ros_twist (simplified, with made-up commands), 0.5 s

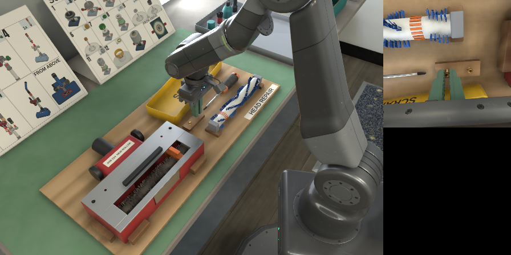R 445 -254 907, 0 0 -100, 43 90 0, 8. Base. Camera 306 434 1600, 15 -66 -74, -98 -19 -3

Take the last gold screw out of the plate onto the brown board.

twist: {linear: {x: 0.000, y: 0.000, z: -0.012}, angular: {x: 0.00, y: 0.00, z: 0.00}}
gripper: {position: 0.019}
cmd_vel: {linear: {x: 0.000, y: 0.000}, angular: {z: 0.000}}
